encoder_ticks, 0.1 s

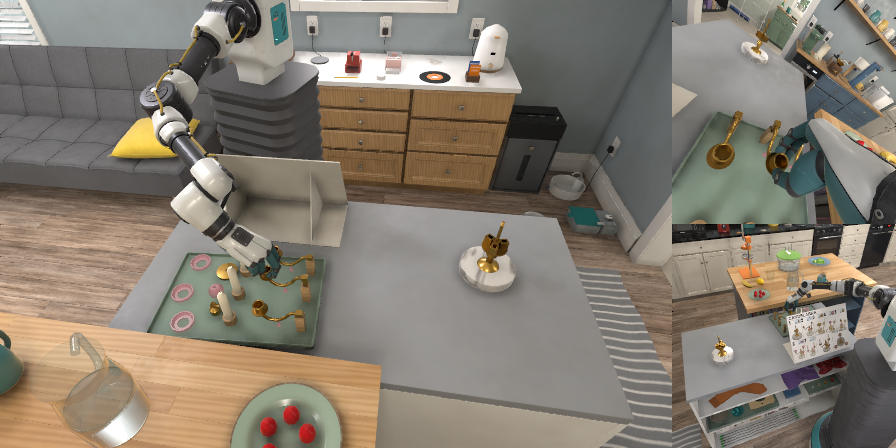R joints 0 71 64 101 -49 -42, 390 -664 115, 8 5 -100, 99 9 9, 18, tips 15 31 124, 24 65 125, 6 64 125, -10 43 56, -22 42 51. Torso joints 462. Base. Camera 816 -1114 798, -34 65 -68, 90 44 -3
2051,2852,2773,3202,1495,1565,18,15,31,124,24,65,125,6,64,125,-10,43,56,-22,42,51,462,0,0,2048

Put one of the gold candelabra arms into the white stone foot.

2061,2862,2778,3191,1488,1593,4,18,53,116,22,51,121,6,54,121,-10,42,56,-21,41,52,462,0,0,2048
